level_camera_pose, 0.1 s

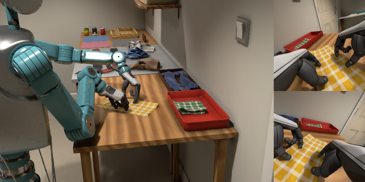R -94 588 1294, 19 91 36, 88 0 -47, 24, tips 15 20 124, 15 74 125, 7 43 74. L -56 587 1376, -19 91 -36, -88 0 47, 24, tips 15 -20 124, 15 -74 125, 7 -43 74. Base. Camera 603, -1 37 93, 100 3 0
R476647574519591536588500453024t500500500i500500500m500500500 L486647594481591464412500547024t500500500i500500500m500500500 B500500500

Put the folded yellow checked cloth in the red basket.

R477648574519591536588500453024t500501500m500500499 Lt500499500i500501500
